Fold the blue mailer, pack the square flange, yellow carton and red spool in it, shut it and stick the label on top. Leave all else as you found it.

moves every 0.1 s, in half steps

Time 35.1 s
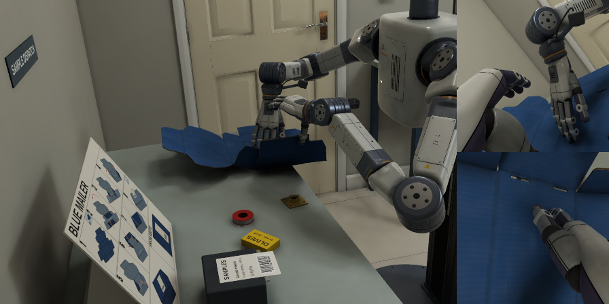C523 R528652629512593535466537414029t555604574i526643596m503652604r482645597l460622585e571612702 L534621586471580553539561430096t515521619i521389621m504389622r488388619l472391599e588632472

L472474589489504493500t500498501
Rm504492507 L474484588490502495500t500497501
Rm504493507 L476488584491502496500t500496501
L485494553493502497500t500496501
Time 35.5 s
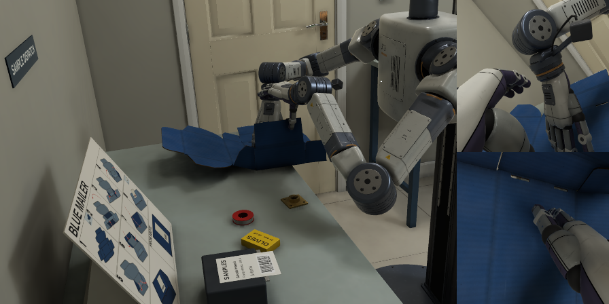C523 R528652630512593535466537414029t555604574i526643596m504653603r482645597l460622585e571612702 L529618604475585547539553425096t515519620i521389621m504389622r488388619l472391599e569632492

L494498520t500496501
Rm504493508
hold
Rm504493507 L497502499
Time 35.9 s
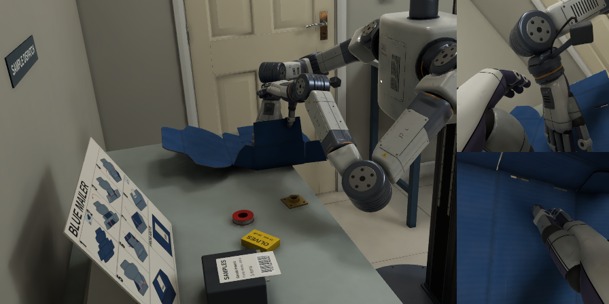C523 R528652630512593535465537414029t555604574i526643596m504653603r482645597l460622585e571612702 L529618605476585547539553425096t515517620i521389621m504389622r488388619l472391599e567631495

Rm504492508
L496504500
Rm504493506 L495504499
hold
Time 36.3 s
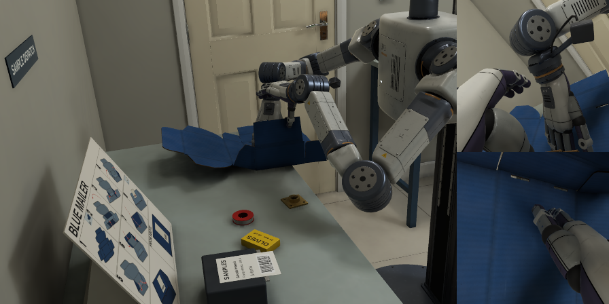C523 R528652630512593535466537414029t555604574i526643596m504653603r482645597l460622585e571612702 L529618605476585547539553425096t515517620i521389621m504389622r488388619l472391599e567631494

L496502500
hold
Lt499499500
Rm505494507 L503490498496500500500
L513466494489498502500
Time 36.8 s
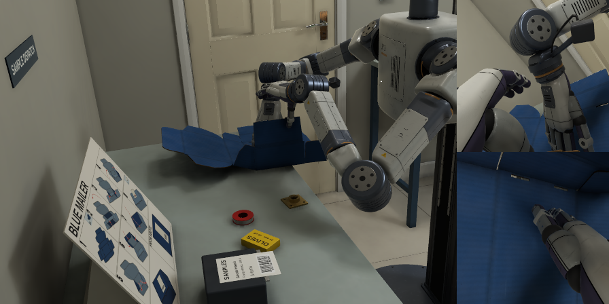C523 R528652630512593536466538414029t555604574i526643596m504653602r482645597l460622585e571612702 L529617604476586546539552424096t515516620i521389621m504389622r488388619l472391599e567630495

Rm505493507 L515460493479494496500
Rm504493507 L506482499468486486500t500501500
R505504504 L496508505463478478500
R506488506m504493508 L489524509467472473500t501501500
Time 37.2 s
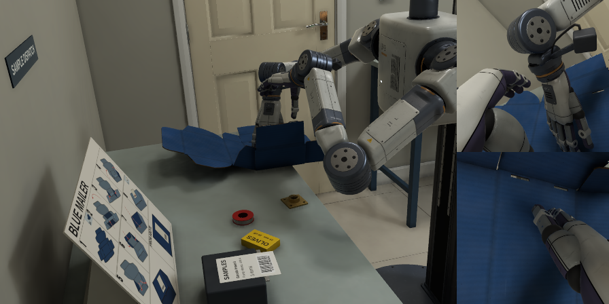C523 R528652630513592536466538414029t555604574i526643596m505653602r482645597l460622585e571612702 L531614603480595525550532420096t514517620i521389621m504389622r488388619l472391599e556621502

R504472514 L489532509472468473500
R496468533503496498500 L490536506475464473500
R488474561496494505500m498503497 L491540508475464471500e476470549
R478490595489490509500m497506494 L490540511475464471500e472454538
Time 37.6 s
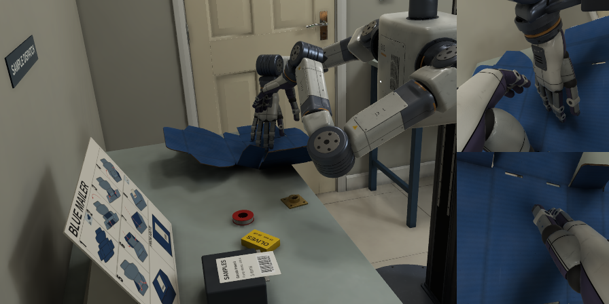C523 R527646637512592537468539413026t555604574i526643596m508647609r482645597l460622585e573607706 L529622604498600503573504432096t515517620i521389621m504389622r488388619l472391599e550615513

R471500618484488512500m497506493 L492542514477464470500e470440535
R465504624481488514500 L495544519477464465500e472436538
R462504623480488517500m499502498 L501544529479462461500e475434555
R461506624480486517500 L516546549480458456500e481438572
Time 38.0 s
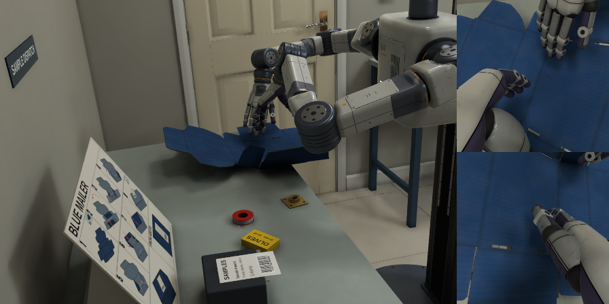C523 R520647662499597524473523407029t555604574i526643596m505653602r482645597l460622585e591591718 L530631608525596488586472457096t515517620i521389621m504389622r488388619l472391599e544602523

R458506624477486516500 L522548559481458453500e490448583
R453508624475486517500 L519552559483464449500e498460581
R445514610470488516500 L509550541487474452500e503472566
R431520586466490514500 L494544520491486459500e507490550
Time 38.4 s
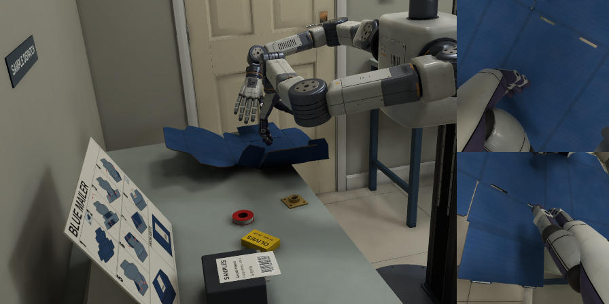C523 R510648687486599505480502402030t555604574i526643596m505654602r482645597l460622585e596586720 L535641619561579487577438484096t515517620i521389621m504389622r488388619l472391599e543593539

R419534559464492510500 L485534507494496471500e508498533
R412558521466496506500 L489528502498500485500e504498519
R410574491473500502500 L496520500e500494504
R422570475481502500500 L501512497
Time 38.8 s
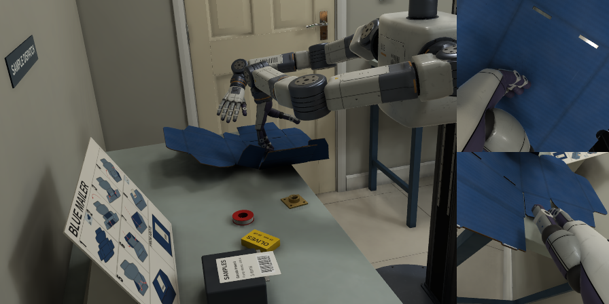C523 R492659693481596479484476404030t555604574i526643596m505654602r482645597l460622585e578607709 L533646620571569487568428487096t515517620i521391622m504391623r488388619l472391599e544591544

R431564471486504499500
R443552476488504500500 Li500497499m500496499r500499499
R467530485495502499500 Lm500495499
Li500496499r499499499
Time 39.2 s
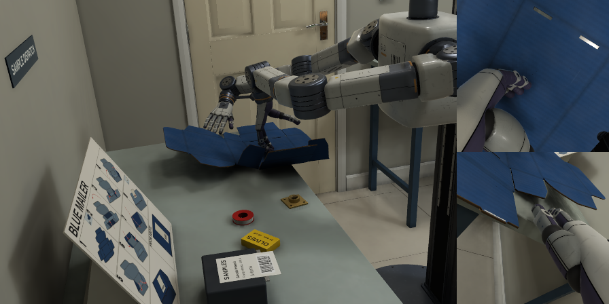C523 R480669688481594471481467407030t555604574i526643596m505654602r482645597l460622585e562612695 L533646620570570487569429487096t515517620i521392622m504392623r488389619l472391599e544591544

L503510498i500495498m500494499
Li500494498m499493499
hold
Lm500493499
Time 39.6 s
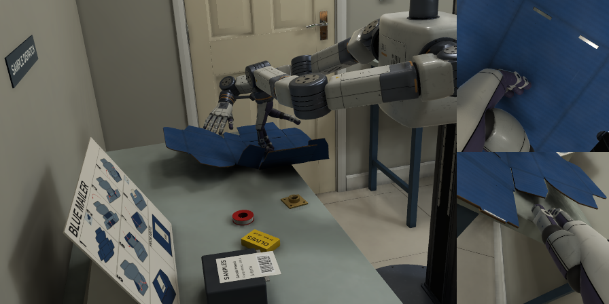C523 R481669688481594471481468407030t555604574i526643596m505654602r482645597l460622585e562612695 L533646620570571487569429487096t515517620i521391622m504391623r487388618l472391599e544591544

R497504502 Li501494497
Li501493497m500492499
R497504499 Li501493497
Lm500491498
Li501492496
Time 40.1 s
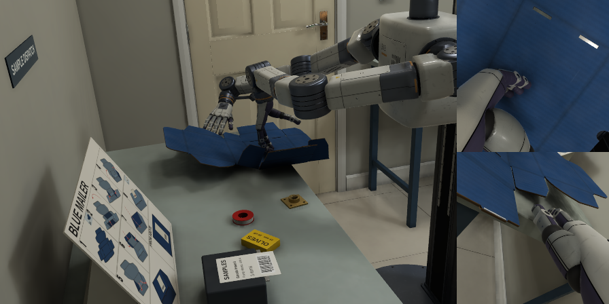C523 R480669688481594471481468407030t555604574i526643596m505654602r482645597l460622585e561612694 L533646620570571487569429487096t515517620i521391622m504390623r487388618l472391599e544591544

Lm499491498
R503504482500496500500 Li501492496m499490498
R511506456499494503500
R521500454500496507500 Li501492497
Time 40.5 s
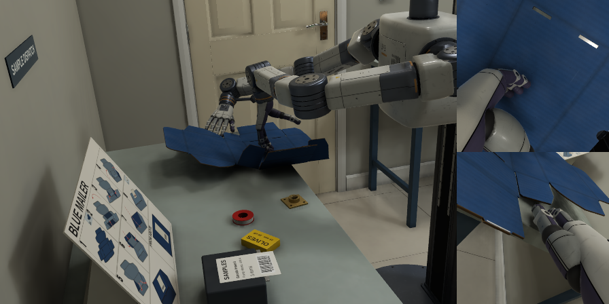C523 R482670682480594471484468407030t555604574i526643596m505654602r482645597l460622585e564614696 L533646620570570487569429487096t515517620i521390621m504390623r487388618l472391599e544591544

R532488471499498510500e569502549 Lm499489498
R530468489500500519500i501500500 Li501492497
R526452496502498527500
R521446488504492530500i501500500
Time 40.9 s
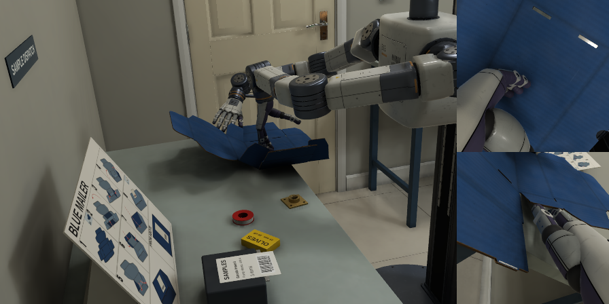C523 R488662680466590472490468406029t555604574i526643597m505654602r482645597l460622585e580613707 L534646620570570487569429487096t515517620i521389621m504390623r487388618l472391599e544591544

R519448474508484525500 Li501492496m500489497
R517458459514484519500 Lm500489497
R517466450522488513500
R519478442527498509500m500499501 Lm500488497
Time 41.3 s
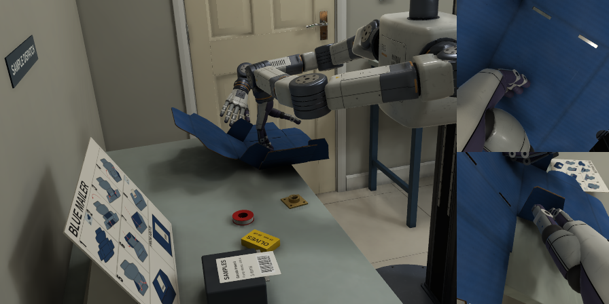C523 R492653671457588481503480402029t555604574i527643597m502653603r482645597l460622585e587606713 L534646620570570487569429487096t515517620i521388621m504389623r487388618l472391599e544591544

R518492438531510509500 Li501493497
R514512438530514507500m503500500
R506532445525512503500m505501498
R499532463517508501500m505501498 Li501494498m500488497
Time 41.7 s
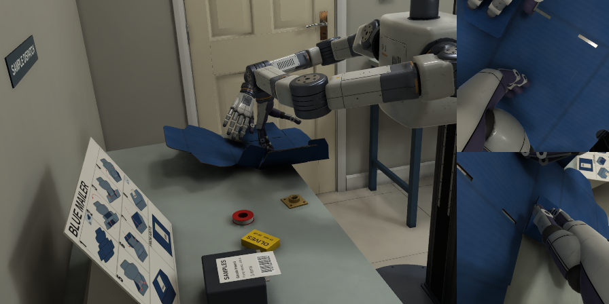C523 R494655659452588503494500400029t555604574i527643597m504652603r482645597l460622585e589601715 L534645620570570487569429487096t515517620i521388621m504389622r487388618l472391599e544591544

R495516484m503501498
hold
Rm501501499
R497504502500500500500 Lm500488497
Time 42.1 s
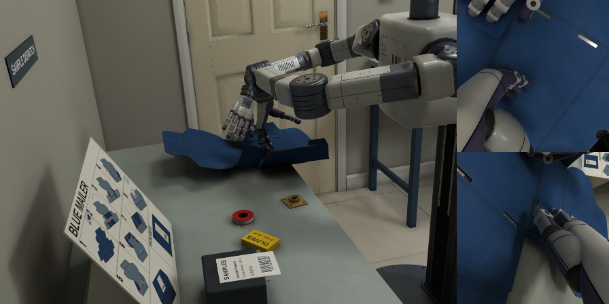C523 R494656658452588505493502400029t555604574i527643597m506654601r482645597l460622585e588602715 L534645620570571487569429487096t515517620i521388621m504389622r487388618l472391599e544591544

Li501494497
R501494506m500499501
R511466522 Lm500487497
R519452542494496494500m499499502 Li501494497
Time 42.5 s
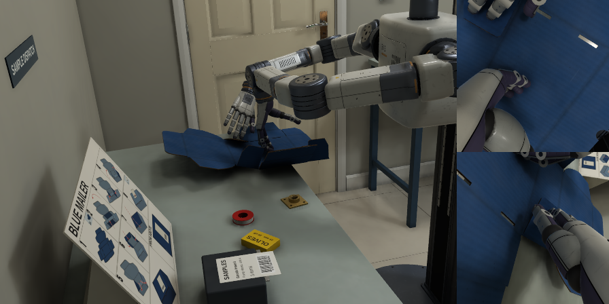C523 R496651661452588504493501400029t555604574i527643597m506653601r482645597l460622585e590599716 L534645620570570487569429487096t515517620i521389621m504389623r487388618l472391599e544591544

R516466565476482480500m499500501 Li501494497
R515492580461472470500e494530490
R533508590462474472500e495528491 Lm499487497
R557522594473480474500e507506500 Li501496498
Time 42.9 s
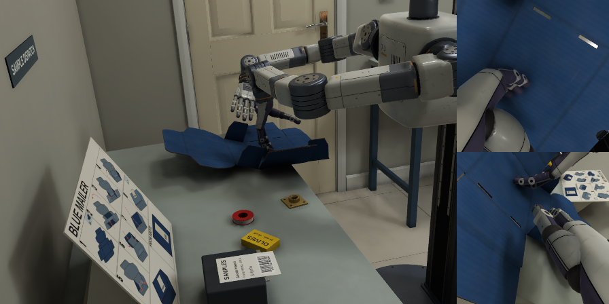C523 R504650677471592476508477403029t555604574i527643597m505654602r482645597l460622585e591600716 L533645620570570487569429487096t515517620i521388621m504390623r487388618l472391599e544591544

R575528590482486478500e520486509
R585536582489488481500e526478512 Li501496498m499486496
R588544575492490484500e529472513 Lm499486496
R591552566494492483500 Li500497499
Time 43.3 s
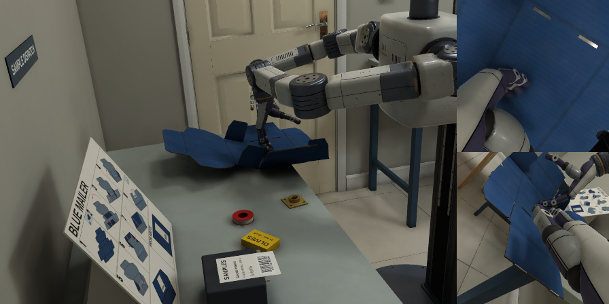C523 R522657694484593466513467406029t555604574i527643597m505654602r482645597l460622585e596595718 L533646620570571487569429487096t515517620i521388620m504390623r487388618l472391599e544591544

R593558553496494481500 Lm499485495
R590568541499496479500
R580584528504498479500 Li500497499
R566586509505500481500
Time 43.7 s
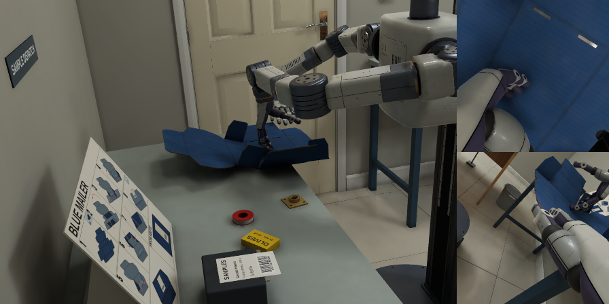C523 R542672701498594465510465407029t555604574i527643597m505653602r482645597l460622585e600594720 L534645620570571487569429487096t515517620i521387621m504389623r487388618l472391599e544591544

R542558481503500486500 Li500498500
R525526459502500492500 Li500499500m500485496
R512500451501500495500
R507482461502500492500l500500501 Li501498499
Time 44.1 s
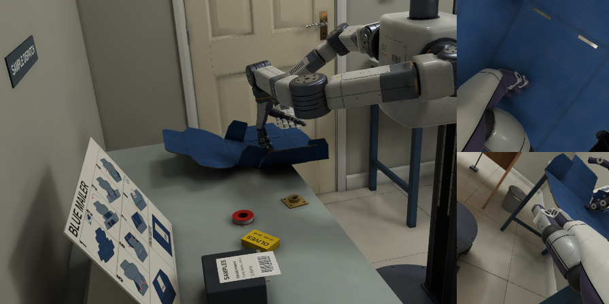C523 R548676693504594466508466406029t555604574i527643597m505653602r482645597l460623585e602592720 L533645620570571487569429487096t515517620i521388621m504389623r487388618l472391599e544591544

R504460479502500485500 Lm501485495
R500444493504500484500 Li500499499
R496440493507498489500m499500500
R493440485510498497500
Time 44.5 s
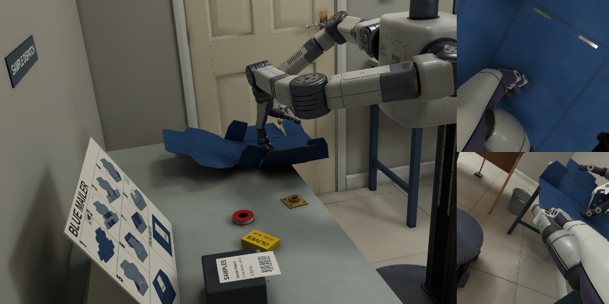C523 R548665691513595471506470405028t555604574i527643597m505652604r482645597l460623585e600581721 L533646620570571487570429487096t515517620i521388621m504389622r487388618l472391599e544591544

R491444473514498503500m499500499e493416497
R491452461517498509500 Li500499499
R493462450520500514500
R501472443525500518500m499504496e514428489
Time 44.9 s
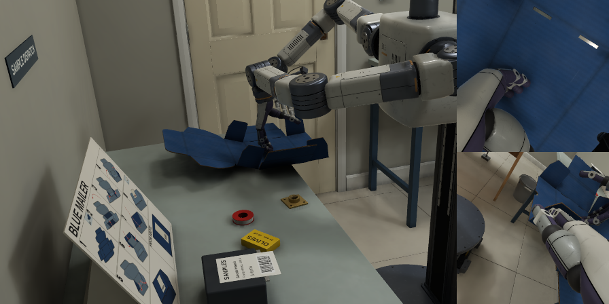C523 R547655682505599485508485401028t555604574i527643597m504651604r482645597l460623585e599562720 L533646620570571487569429487096t515517620i522388620m504389622r487388618l472391599e544591544

R503482440532500518500e516440488
R505496439537500519500m500503496 Li499500500
R506522445530502519500m500502496 Lm500484496
R505536457520502518500m500502497
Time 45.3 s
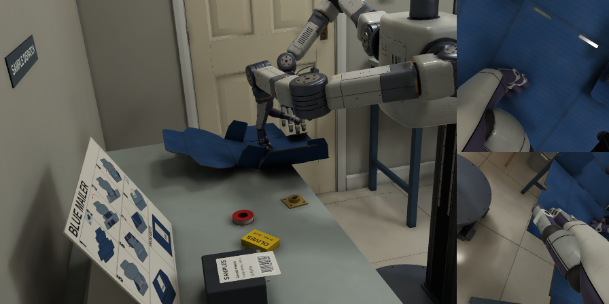C523 R548657671491599509508510401030t555604574i527643597m504654600r482645597l460623586e600551717 L533646620570571487569429487096t515517620i521388620m505389622r487388618l472391599e544591544

R501524478m500501499 Li500500501
R497508495m500501499 Li500500501
hold
hold
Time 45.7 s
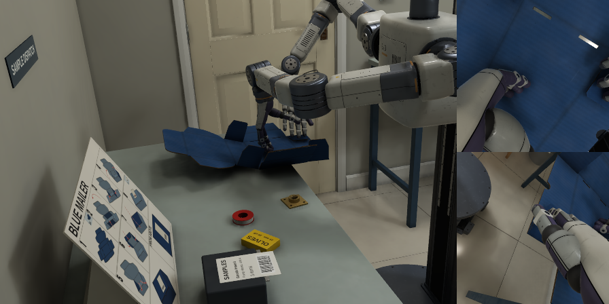C523 R548658669488599511507512401030t555604574i527643597m504656598r482645597l460623586e598551716 L533645620570571487570429487096t515517620i521389622m504388622r487388618l472391599e544591544

Rm500499502
Lm500484496
R498504501m500498504e493494500 L501514497e503504501
Rm500498502e490494503 Le504498502
Re490496506 Li501500500e505496501
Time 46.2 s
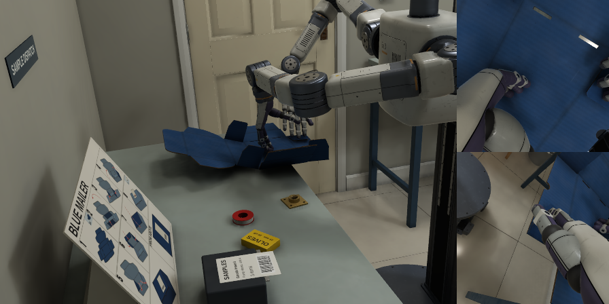C523 R548658669488599511507512401030t555604574i527643597m504655600r482645597l460623586e598551717 L533645620570571487569429487096t515517620i521389622m504388622r487388618l472391599e544590544

Rm500498502e490498506 L499516498e507494503
Rm500498502e490498506 Le507492503
Rm499500500e491498508 Le507492503
Rm500500499e492500507 Le509492504
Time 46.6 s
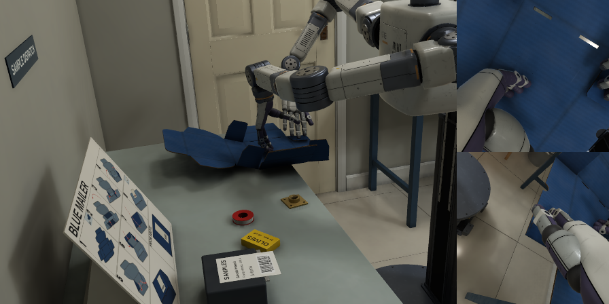C523 R548658669489599510507511401029t555604574i527643597m505653603r482645597l460623586e596550718 L533645620570571487569429487096t515517620i522389622m504389623r487388618l472391599e545586545

Re498504508 Lm499483496e509490504
Rm500500499e502508508 Li499500499e509488504
Rm499500499e507510508 Lm499483495e509490504
Rm499500498e509512506 Le509492504
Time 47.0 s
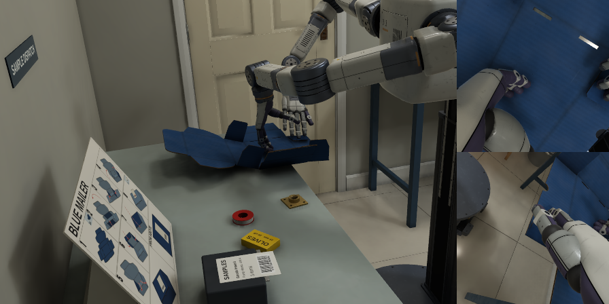C523 R548658669488599510507511401029t555604574i527643597m505653603r482645597l460623586e597552720 L533645620570571487570429487096t515517620i521390621m504389623r487388618l472391599e546582546

R498504504504500500500m499500498e513514506 L502514496i500499500e509492504
Rm499500498e514514503 Le509496504
Rm499501497 Lm499482495
Rm499502496 L501514497
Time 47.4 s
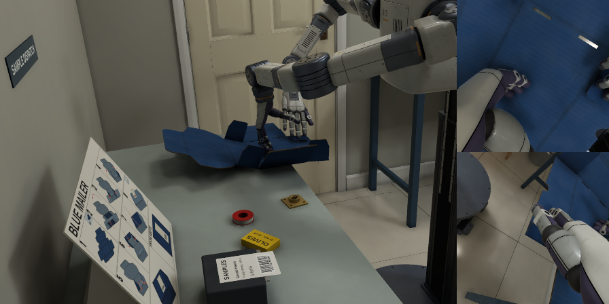C523 R548658669488599511508512401029t555604574i527643597m504653602r482645597l460623586e599555721 L533645620569571487570429487096t515517620i521388621m504389623r487388618l472391599e548579547

Rm499503495
Rm499502495 Lm500482494
Rm499503493
Rm499503493
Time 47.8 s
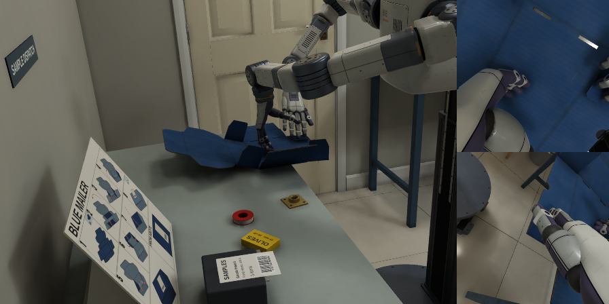C523 R548658669488599511508512401031t555604574i527643597m504656598r482645597l460623586e599555721 L533645620569571487570429487096t515517620i521389621m504389623r487388618l472391599e548579547

Rm499504492
Rm500499499
Ri500500501m500499502 Li500501500
Rm501494509
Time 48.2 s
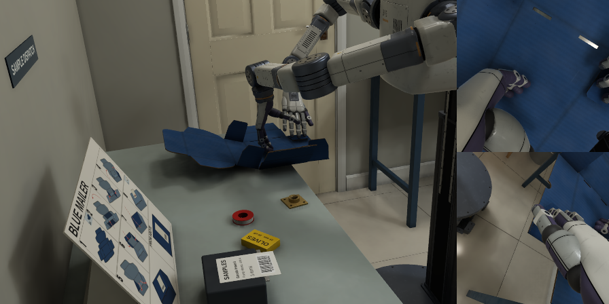C523 R548659669488599512507513401031t555604574i527643597m504657595r482645597l460623586e599555721 L533645620569571487570429487096t515517620i521389621m504389623r487388618l472391599e548579547

R496502500i499500500m501497507 L500514493 B500500499
R492502495500498500500i500500499m501496506 L498514489500498496500 B500500496
R487502489500496500500i500500499m501496506 L496514481500496496500i500499500 B500500491
R482502485502494499500 L493514476500494496500 B500500487
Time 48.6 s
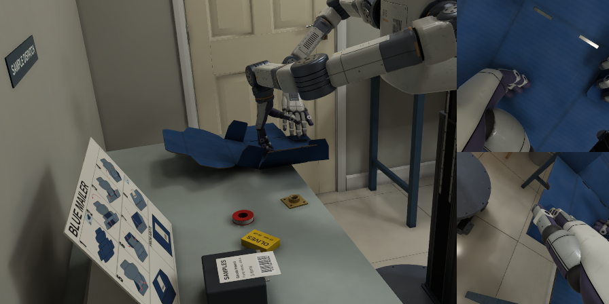C523 R548658669488599511508512401030t555604574i527643597m504655600r482645597l460623586e602559721 L533646620569571487570429487096t515517620i521389621m505389623r487388618l472391599e547579546

R480504482502494499500m500496505 L492512472500494496500m499481494 B500500484
R476504480502494499500 L490512468500492496500 B500500481
R474504476503492501500e502564487 L491514466500492496500 B500500479
R473504474503492501500 L488514465500492496500 B500500479
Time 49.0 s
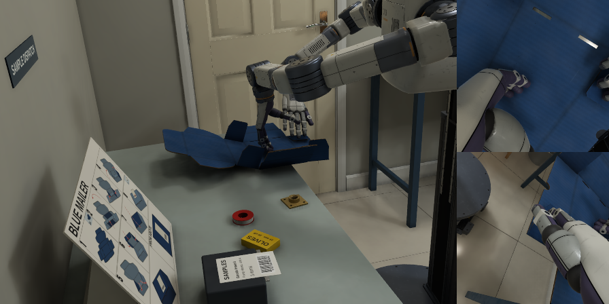C523 R548658669488599511507512401030t555604574i527643597m504655600r482645597l460623586e613573721 L533645620569571487570430487096t515517620i521389621m504388622r487388618l472391599e543580545

R475504478502492499500 L490514468500492496500 B500500481
R477504481502492499500m501496504 L491514470500494496500 B500500483
R479504485502494499500 L492514475499494494500m500481494 B500500486
R484504489502496499500m501496505 L493514481 B500500489
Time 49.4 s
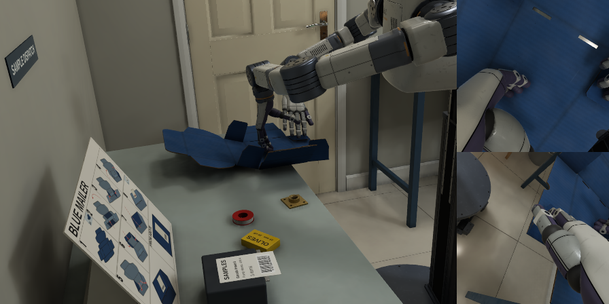C523 R548658669488599511507512401030t555604574i527643597m504654601r482645597l460623586e618583720 L533645620570571487569429487096t515517620i521389621m504389622r487388618l472391599e540580544

R489504493m501496505 L497514488500498496500 B500500493
Rm501495505
Rm501496504 L500514496
Rm501495505
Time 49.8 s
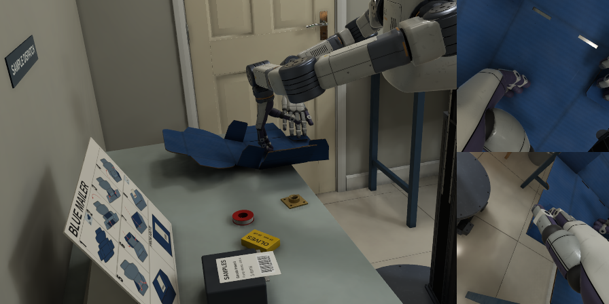C523 R548658669488599511507512401030t555604574i527643597m505654601r482645597l460623586e619585719 L533645620569571487570429487096t515517620i521389621m504389622r487388618l472391599e539580544

Lm500481494
Rm500495505
hold
Rm500495506
Rm500494506
Rm500495506
hold
R497502502500500500500 L497502502500500500500
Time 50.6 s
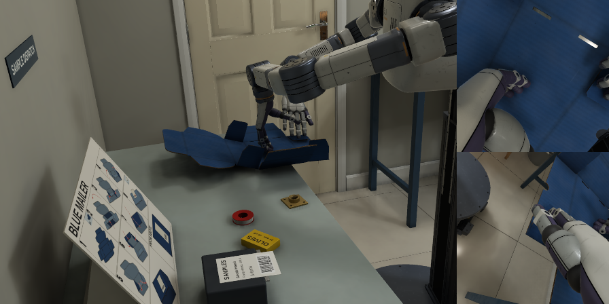C523 R548658669488599511507512401029t555604574i527643597m505653602r482645597l460623586e619585719 L533645620569571487570429487096t515517620i521389621m504388622r487388618l472391599e539580543

Re504512495
Re513532487
R500504500m499497503e518546480 Lm501486494
Re519552474 Lm501487495
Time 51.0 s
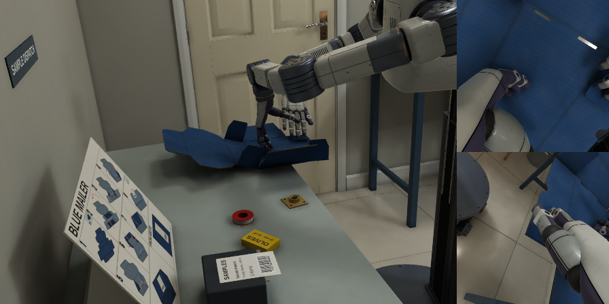C523 R548658669488599510507511401029t555604574i527643597m505652604r482645597l460623586e621590717 L533645620569571487570430487096t515517620i521389621m504384622r487388618l472391599e539580543

Re519556470 Lm501488495
Rm500498502e517558466 Lm501489496
R506486506496504493500m500499502e513538476 L499510498500500496500m501490496
R518458515486512481500m500499501e512502497 L500516496m501491497
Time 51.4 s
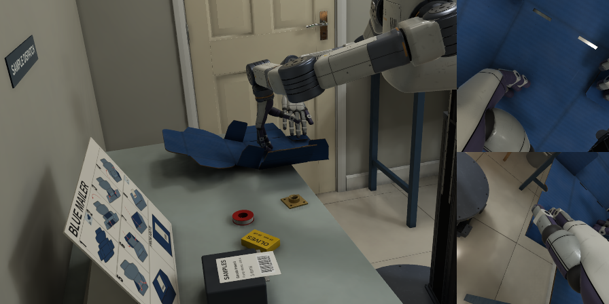C523 R549657669490599508506509401028t555604574i527643597m504651605r482645597l460623586e625601711 L533645620569571487570430487096t515518620i521389621m504384621r487388618l472391599e539580544

R542456519478520478500m500499501e539496500 L502518496500500496500
R567482518475528489500m500499500e590524471 L504518495m500491498
R585510516476532498500m500504495e625534448 L507516496499502494500
R596530516476540503500m500506493e642524430 Lm499490498
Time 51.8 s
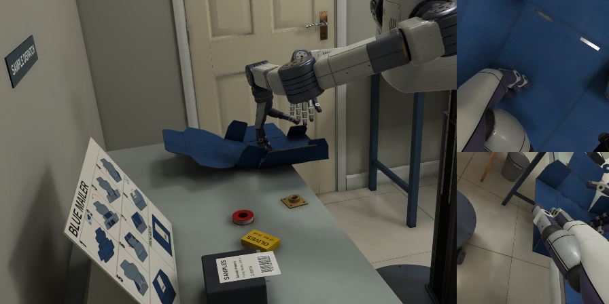C523 R562652672498600491488491401027t555604574i527643597m504648609r482645597l460623585e642604705 L533646620569571487570430487096t515517620i521389621m505387621r487388618l472391599e539580544

R597546514477544505500 Lm499490499
R571564506479538504500 Lm499491499
R536572494484528505500
R512576486487520506500m500499500 Lm499492499
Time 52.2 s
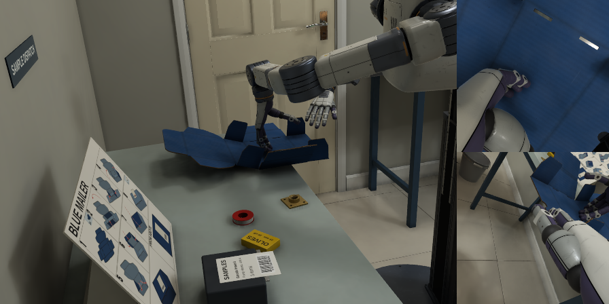C523 R577664672490597477462475411028t555604574i527643597m504651605r482645597l460623586e664609689 L533645620569572487570430487096t515517620i521389621m505386621r487388618l472391599e539580544

R505574478490514503500 Lm499492500
R495552468494510501500m500499500 Lm499492500
R486530457497508502500m500505493
R475512454498506501500
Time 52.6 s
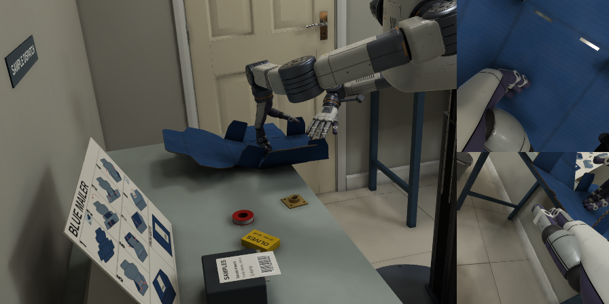C523 R576675666486595472455469416026t555604574i527643597m504647609r482645597l460623586e665614680 L532645620569572487570430487096t515517620i521389621m504387622r487388618l472391599e539580544

R469502453500506500500
R477490458502506499500 Lm498492499
R492478463502506499500l500501499
R502462468503508498500
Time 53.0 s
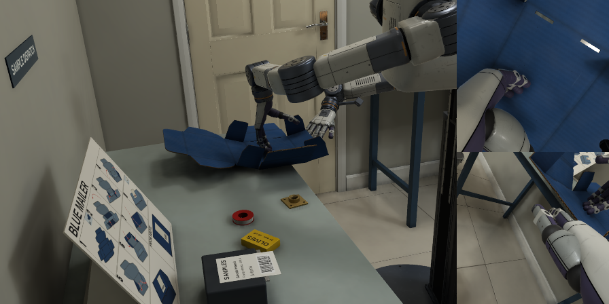C523 R572674657485595474451470418028t555604574i527643597m504650606r483645598l460622587e665616677 L532646620569571487570430487096t515517620i521389621m503389623r487388618l472391599e539580544

R503450475508510498500m500499500
R500444477510512497500m500503496
R494444475510516494500l500502497 Lm501488498
R489446474512518493500l500503496 Lm501487497
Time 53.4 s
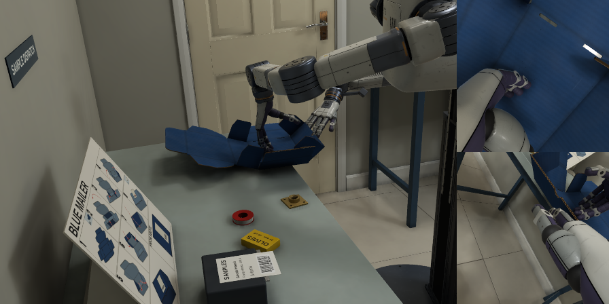C523 R573664652487597481442477422027t555604574i527643597m504649607r483644598l461620589e670613676 L533646620569571487570429487096t515517620i521391622m502391624r487388618l472391599e539580544

R484448474514518492500 Lm502487497
R480454475512516493500 Li501497499m502486496
R472460477511516491500r499502497l499504494
R467466480513514490500l498504494 Lm502486496
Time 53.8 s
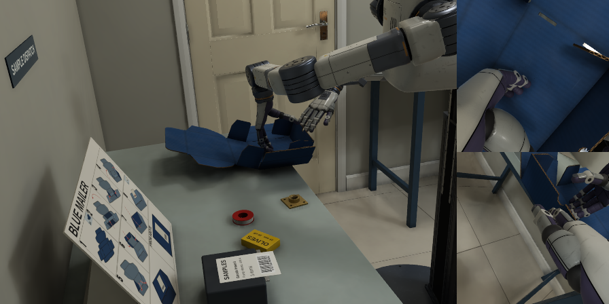C523 R570654647493599491431489429028t555604574i527643597m504650606r483641601l461622586e668615675 L533646620569571487570429487096t515517620i521389622m503390623r487388618l472391599e539580544

R464472482513512490500r498505495l498503496e448538499 L503516498501500497500i500498499m502486496
R472482489508508493500r498507493l499503497 L514522496503500517500e503524475
Rr497507492l500501500 L525528494507502538500m503486496e506536459
Rr497507492l501498503 L525526494506502529500e507534470
